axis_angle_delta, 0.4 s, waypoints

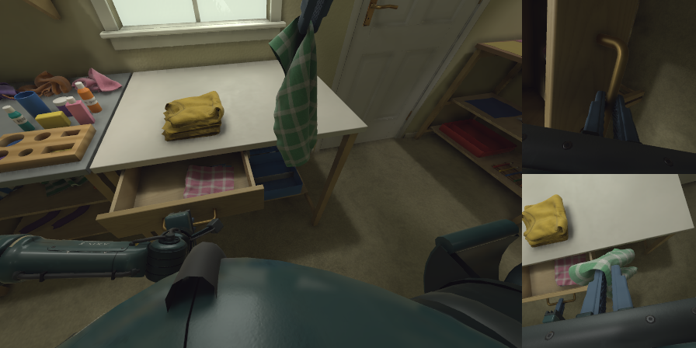R 480 -193 1143, 50 -1 -87, -1 -100 1, 9. L 406 108 717, 69 -1 -72, -72 1 -69, 12. Base. Head -14 48. Camera 105 -19 1224, 64 -16 -75, -24 -97 0

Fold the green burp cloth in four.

right position: 0.0 0.0 0.0; gripper: 0.6
left position: 5.5 0.0 0.2; rotation: 0.59 -0.81 0.03 0.7; gripper: 0.0
base: 0.0 0.0 0.0
